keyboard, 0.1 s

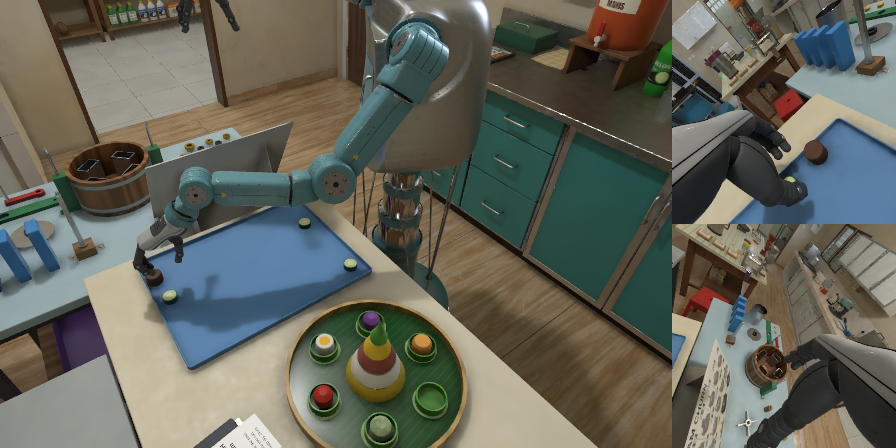R -296 335 1103, 0 100 0, -100 0 -3, 96, tips 15 -12 123, 21 106 124, 4 106 125. L -393 730 718, -4 100 6, 88 1 47, 45, tips 15 -17 124, 21 -77 126, 4 -77 125. Base. Camera 813, 0 65 76, 100 0 0

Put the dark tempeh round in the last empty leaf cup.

L> a11 f8 w3 e1 x1
